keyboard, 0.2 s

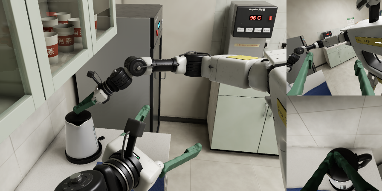R -301 570 987, -81 58 -4, -6 -1 100, 0. L 53 321 460, 55 7 83, 76 36 -54, 124. Camera 831, 0 45 89, 100 1 0

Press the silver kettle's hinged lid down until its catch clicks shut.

R> d17 r15 s1 z40
